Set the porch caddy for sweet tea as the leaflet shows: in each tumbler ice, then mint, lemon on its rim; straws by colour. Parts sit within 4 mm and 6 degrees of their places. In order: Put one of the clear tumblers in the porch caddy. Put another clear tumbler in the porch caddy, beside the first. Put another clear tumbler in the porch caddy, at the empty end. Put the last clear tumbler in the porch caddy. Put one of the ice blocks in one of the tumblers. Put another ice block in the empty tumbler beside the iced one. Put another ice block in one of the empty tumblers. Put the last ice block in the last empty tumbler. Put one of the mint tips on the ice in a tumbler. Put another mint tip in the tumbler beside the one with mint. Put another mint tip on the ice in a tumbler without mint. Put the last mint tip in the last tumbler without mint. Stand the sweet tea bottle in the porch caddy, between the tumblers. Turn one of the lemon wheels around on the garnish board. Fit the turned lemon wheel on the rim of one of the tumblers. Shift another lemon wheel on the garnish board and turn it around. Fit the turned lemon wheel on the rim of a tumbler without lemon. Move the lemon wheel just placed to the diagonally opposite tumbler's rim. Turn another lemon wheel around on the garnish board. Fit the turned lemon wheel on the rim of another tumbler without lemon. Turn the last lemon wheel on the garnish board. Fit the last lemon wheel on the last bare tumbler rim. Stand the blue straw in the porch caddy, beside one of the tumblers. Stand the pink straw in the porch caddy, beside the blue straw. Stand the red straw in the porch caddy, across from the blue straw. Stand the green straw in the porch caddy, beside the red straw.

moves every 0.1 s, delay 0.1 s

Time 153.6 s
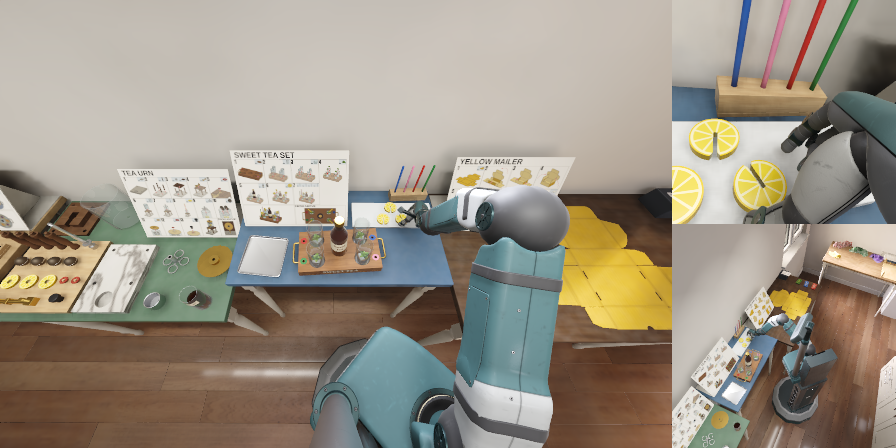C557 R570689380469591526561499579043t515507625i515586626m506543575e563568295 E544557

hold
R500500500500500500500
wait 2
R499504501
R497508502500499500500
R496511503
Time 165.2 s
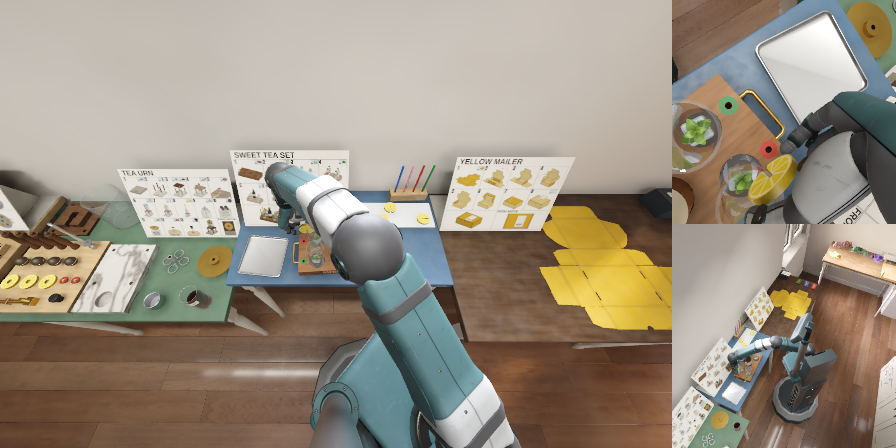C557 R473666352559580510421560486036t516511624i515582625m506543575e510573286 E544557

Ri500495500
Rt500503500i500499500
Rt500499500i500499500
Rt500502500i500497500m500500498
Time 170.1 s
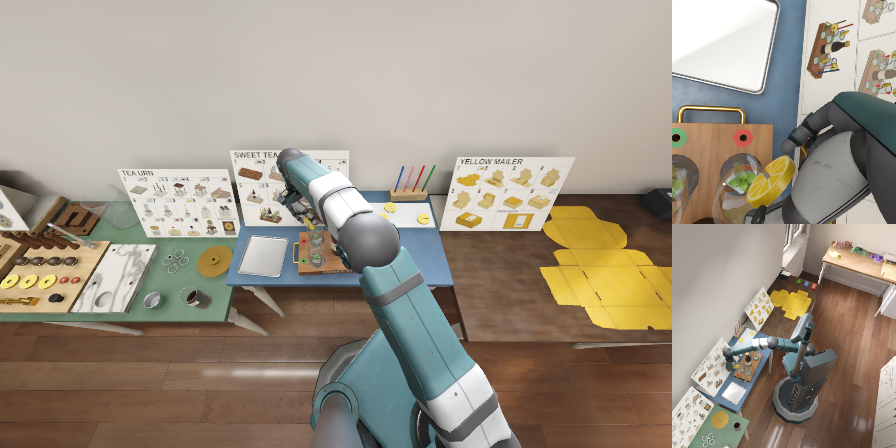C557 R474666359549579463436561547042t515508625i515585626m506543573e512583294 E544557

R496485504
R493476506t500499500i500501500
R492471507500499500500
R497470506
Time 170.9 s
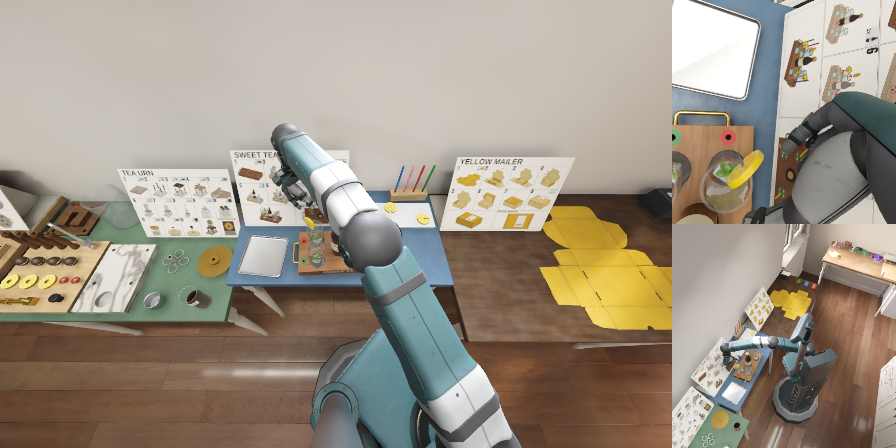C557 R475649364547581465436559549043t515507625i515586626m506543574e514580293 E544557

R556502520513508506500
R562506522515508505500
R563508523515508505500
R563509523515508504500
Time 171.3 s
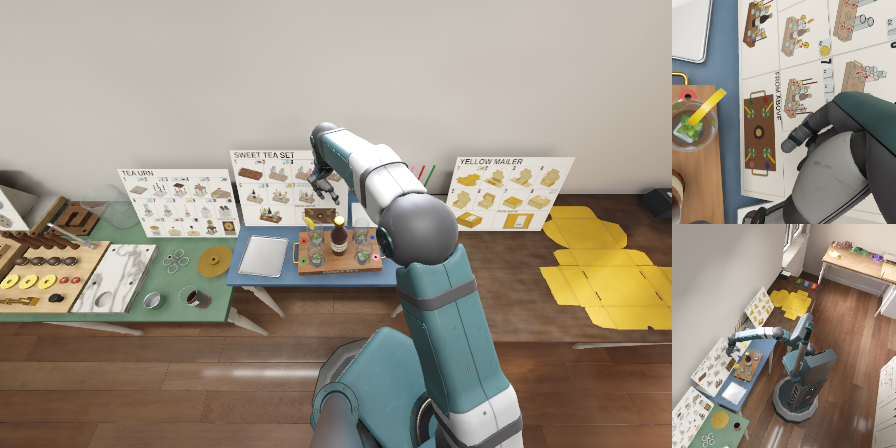C557 R496650372538589476438544565043t515507625i515586626m506543575e527565289 E544557

R563509523516508503500
R564509523516508502500
R564510523516508501500
R563513523516508500500
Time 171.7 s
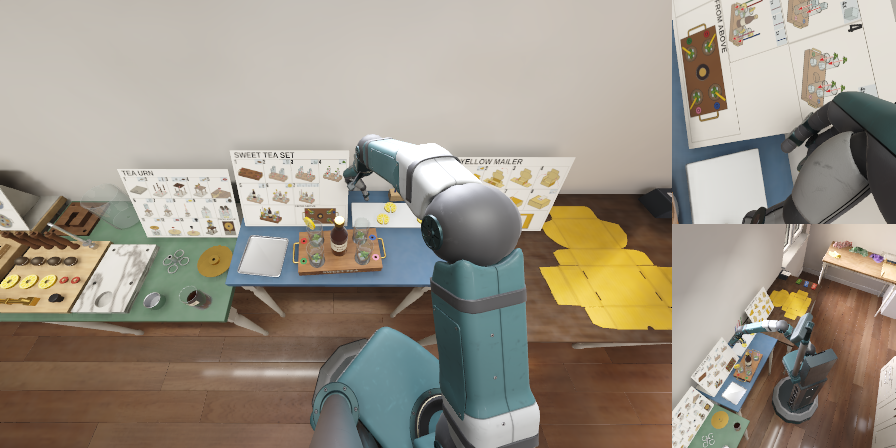C557 R523654383531595492445525580043t515507625i515586626m506543575e539558287 E544557

R561519522516508499500
R555530519514507499500
R544544516512505499500
R531554512509503498500
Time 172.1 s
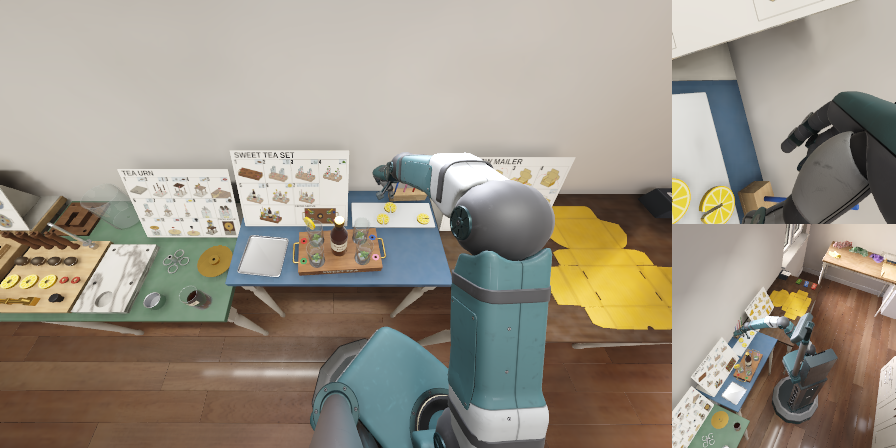C557 R547662392531594509455506589043t515507625i515586626m506543575e549560290 E544557

R520556507505502499500
R510548503503501499500
R504536501
R501522500
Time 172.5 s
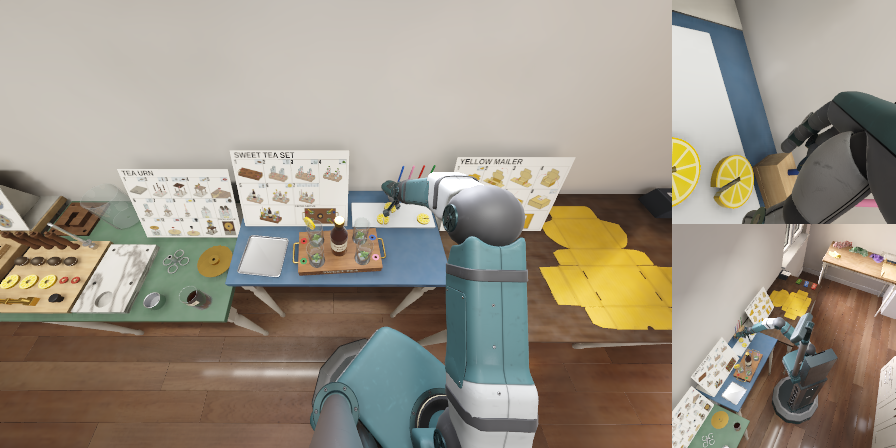C557 R557684396533593516459499591043t515507625i515586626m506543575e553572299 E544557

R500510500
hold
hold
hold
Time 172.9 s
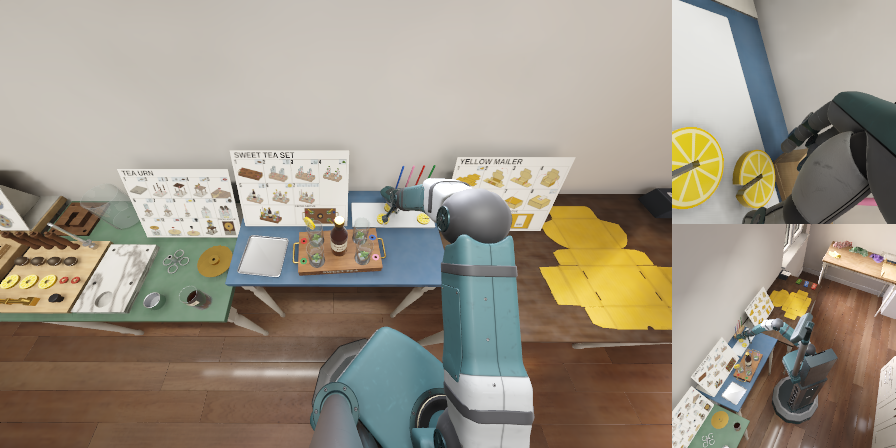C557 R557689396534593517458499591043t515507625i515586626m506543575e553576301 E544557

R500504500
R500509501
R501511501
R501510501
R500506500
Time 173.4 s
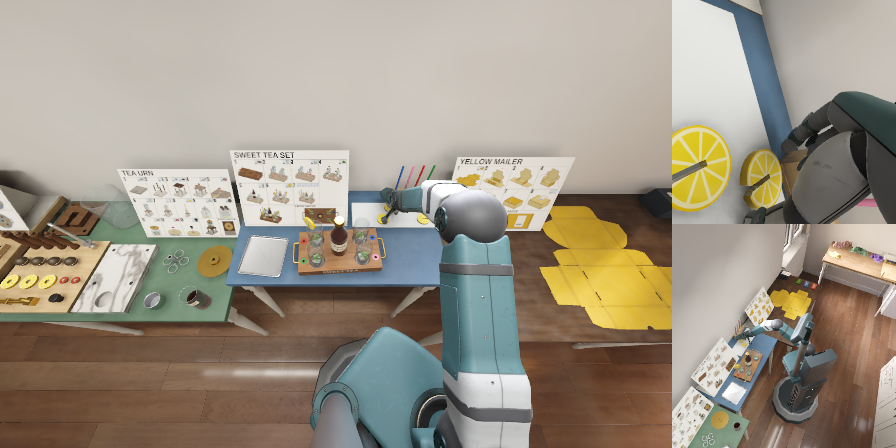C557 R557692396534593517458499591043t515507625i515586626m506543575e553579302 E544557

hold
Rt500504500i500497500
hold
hold
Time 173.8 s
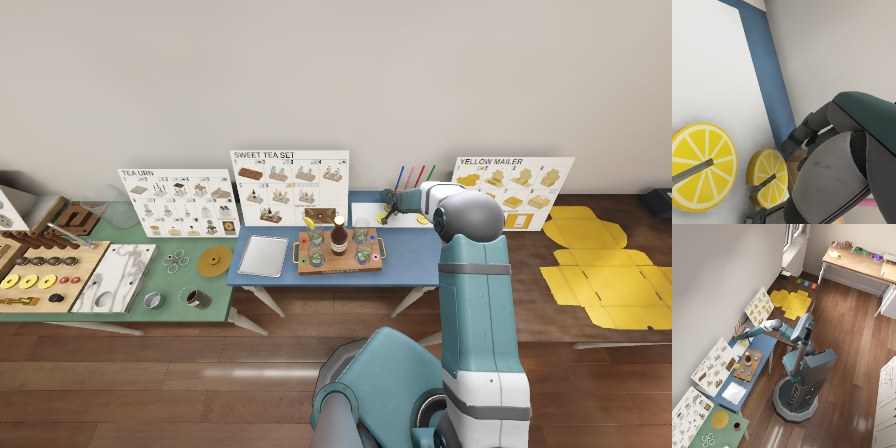C557 R557694396534593517458499591042t514507624i515585626m506543575e553580303 E544557

Rt501504500i500497500
Ri500497500
Rt501504500i500497500
Rt501504500i500496500
Rt501504500i500495500
Rt501504500i500494499
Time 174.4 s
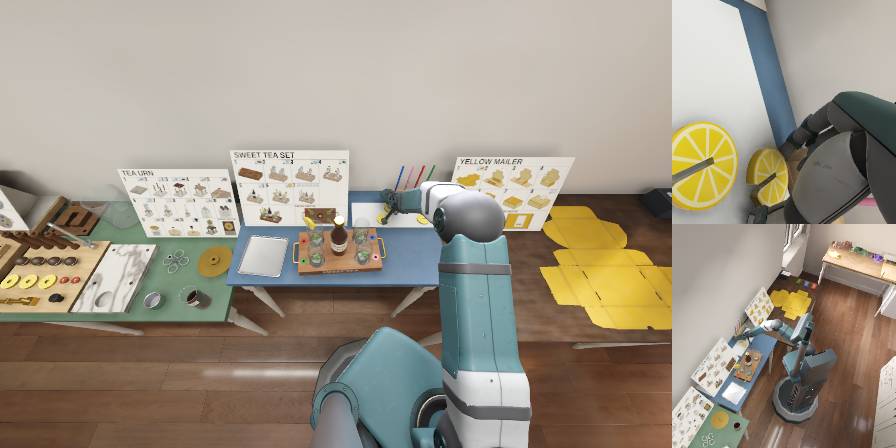C557 R557694396534593517458499591036t514510624i515579626m506543575e553580303 E544557

Rt501504500i500494499
Rt501505500i500499500
Rt501501500i500499500
R500499500t502502500m500500498
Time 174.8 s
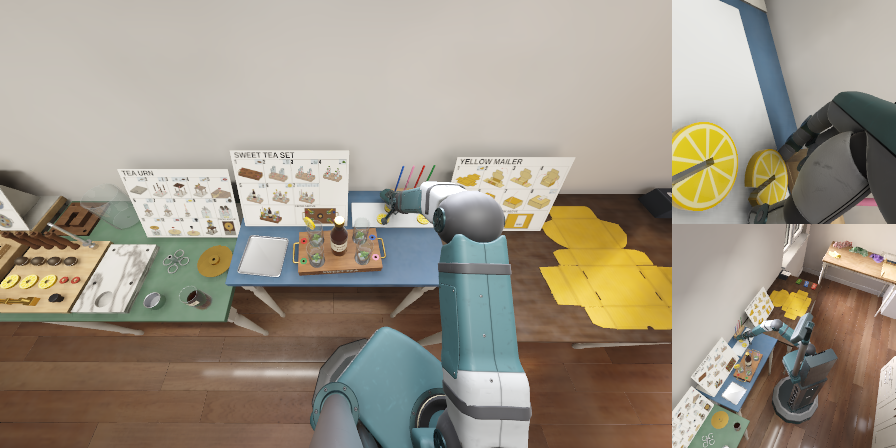C557 R557694396534593517458499591033t513512624i515576625m506543575e553580303 E544557

R500492500i501497500
R500483500m500500498
R502476498500501500500t500502500m500500498
R506476495
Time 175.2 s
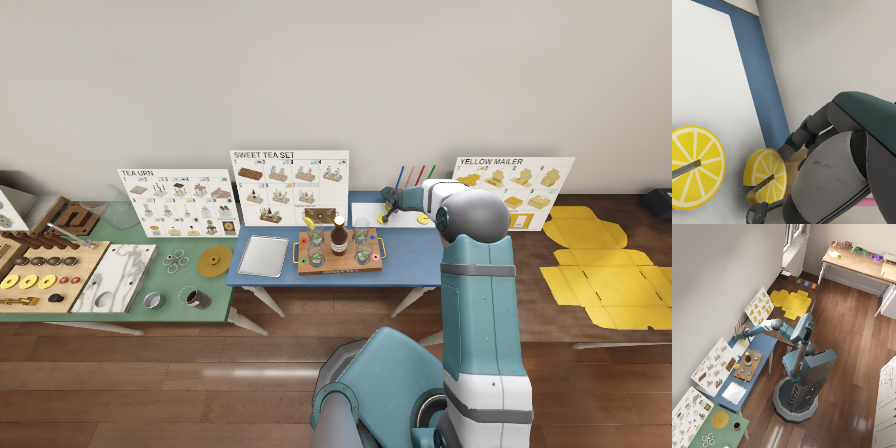C557 R557689396534593517458499591033t515512624i516576626m506543572e553577301 E544557

R514490490500503500500
R521506485500504500500
R522515484500504500500
R518516487500503500500
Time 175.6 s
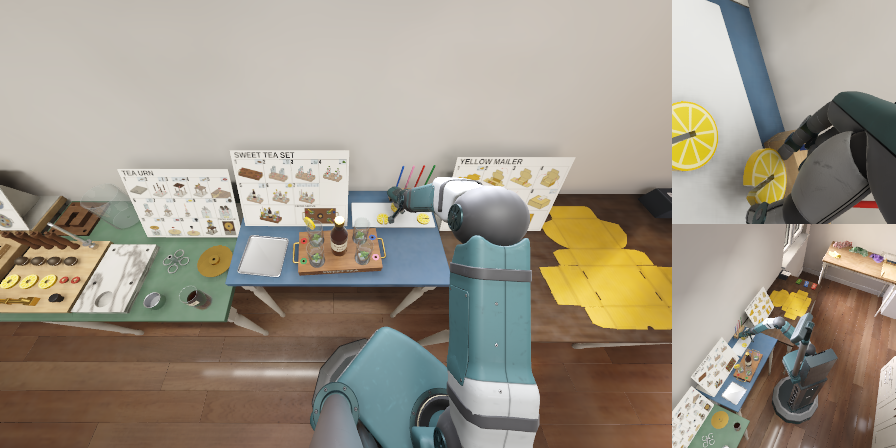C557 R564687391534593515462499593033t515512624i516576626m506543571e555572298 E544557

R511515492500502500500
R505514497
R501509499
hold
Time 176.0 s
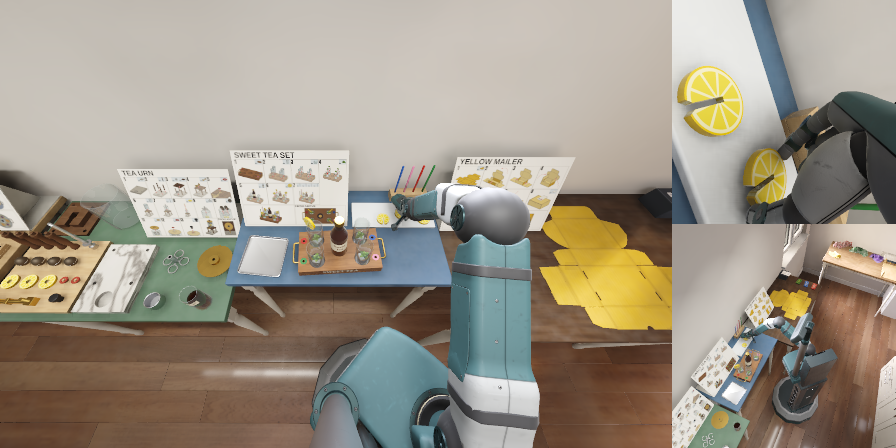C557 R567693388535593515464498593033t515512624i516576626m506543571e558575300 E544557

hold
hold
Rt499502500
Rt500501500i500499500
Rt500499500i500501500
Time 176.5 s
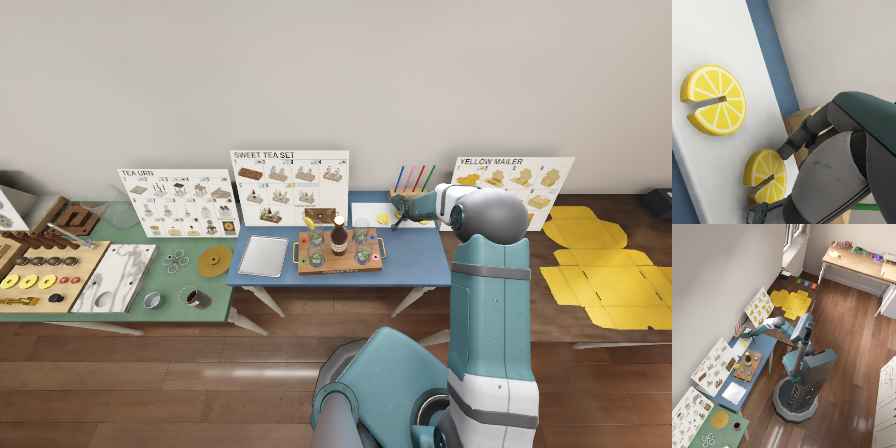C557 R567693388535593515464498593033t515512624i516576626m506543571e558575300 E544557

Rt500497500i500503500
Rt500494500i500506500
Rt500493500i500510500m500500501
Rt501497500i500508500m500500502
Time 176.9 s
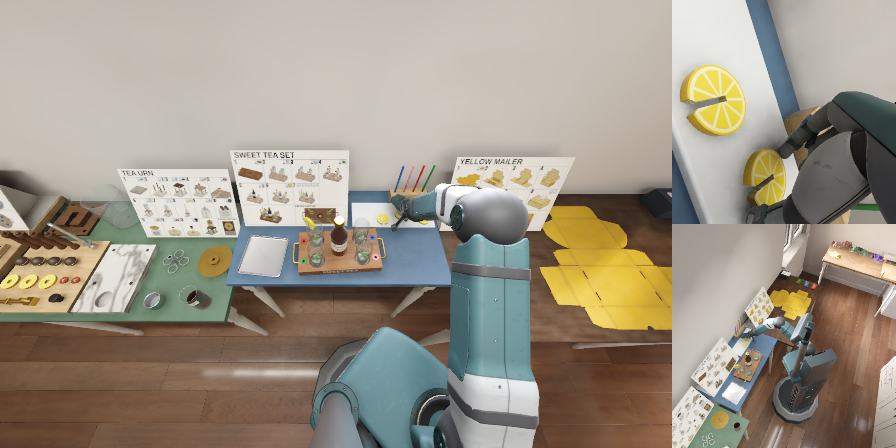C557 R567693388535593515464498593037t514509624i516579626m506543571e558575300 E544557

Rt501500500
R501498500m500500502
R501488500t500501500
R500477500
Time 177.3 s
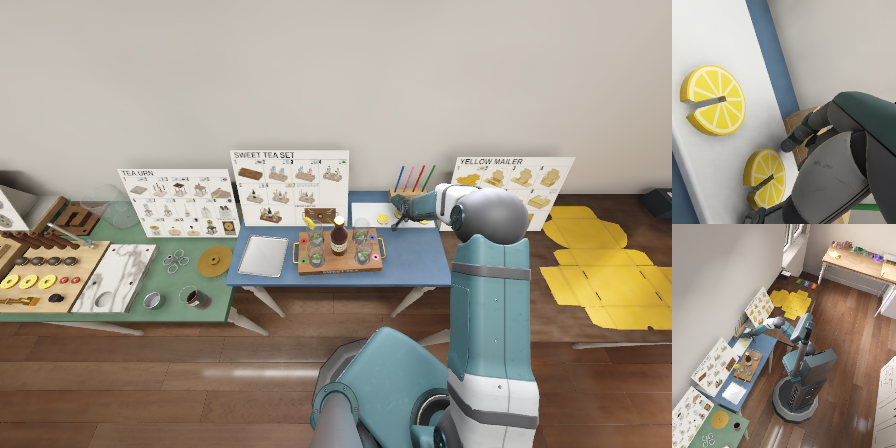C557 R567693388535593515464498593044t515507624i515587626m506543573e558575300 E544557

R500472500500503502500
R501477500499506506500
R502489501498512511500
R503500502498518515500
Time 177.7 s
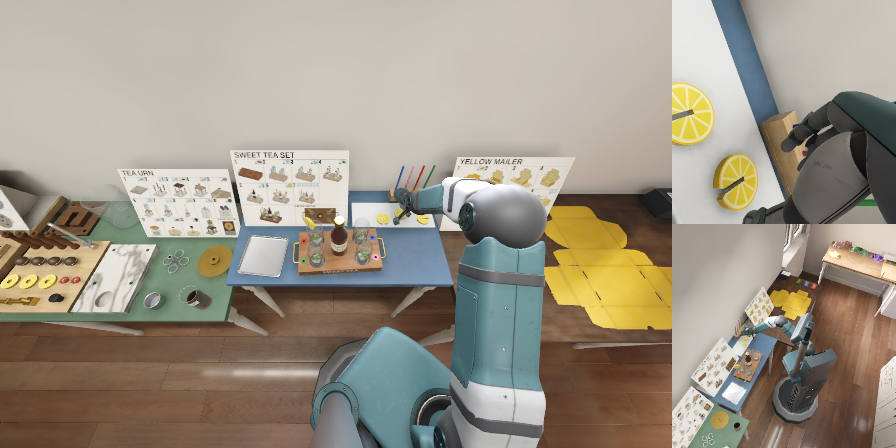C557 R567683388532594513469497595043t515507624i515587626m506543574e558569296 E544557

R504510502497522518500
R505515501497524519500
R504514501498520515500
R502510500499514510500
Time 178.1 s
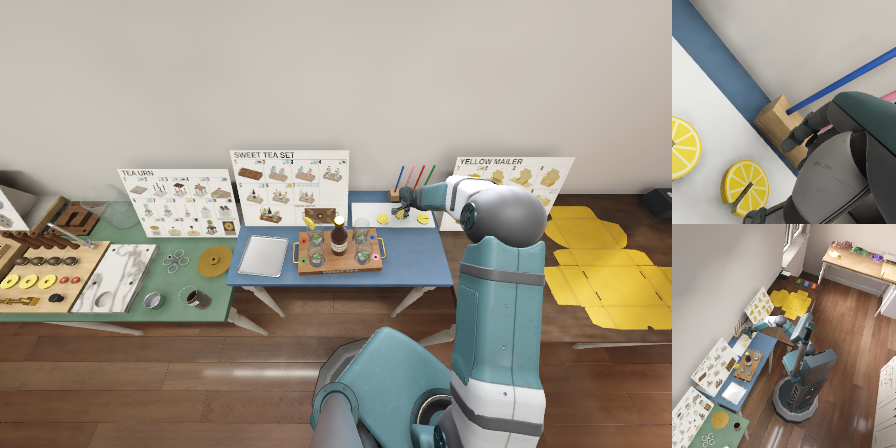C557 R568687389510599503499497600043t515507624i515587626m506543574e559571297 E544557

R501504500500507505500
hold
hold
R500500500500500500500
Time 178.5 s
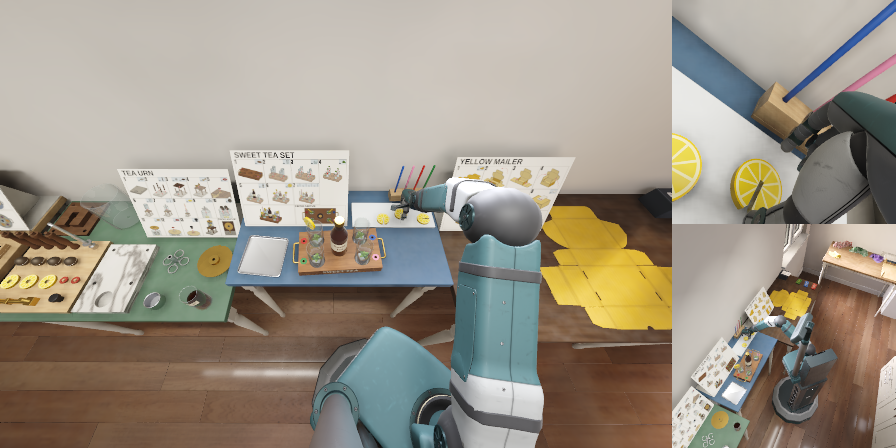C557 R568689389500600501513499599043t515507624i515587626m506543574e560573299 E544557

hold
R500501499
R500504498
R499508497
R499510498
R500509499
